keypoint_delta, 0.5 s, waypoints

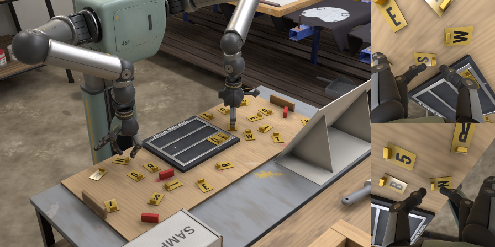R -232 933 1386, -5 100 2, -96 -6 29, 27, tips 0 -23 145, 23 100 131, 0 21 146, -23 102 129. L 148 932 1582, 0 100 5, -5 5 -100, 26, tips 0 23 145, 23 -96 135, 0 -21 147, -23 -101 131. Base. Camera 987, -2 51 86, 100 3 0

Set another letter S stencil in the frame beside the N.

R499519502482499504519501493t500511500i500502498m500491500r500500500 L500500500500500500500500500t500500500i500496496m500500500r500498498 B500500500
